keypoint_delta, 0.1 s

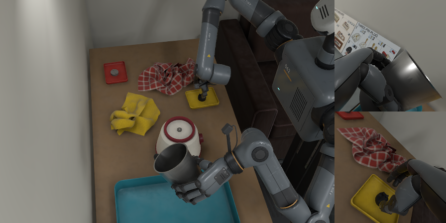R 154 1180 1098, -1 100 2, -31 -3 95, 47, tips 17 15 123, 26 78 125, 6 78 124, -13 40 67. L 53 931 529, -71 62 33, 41 -1 91, 90, tips 16 24 117, 27 -83 125, 6 -82 126, -16 -83 122. Camera 1241, 1 77 64, 100 -1 0

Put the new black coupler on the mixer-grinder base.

R503505501t500500500i500500500m500499500r500500500 L501499500493499487505500514t500477508i498526495m500516496r499506499
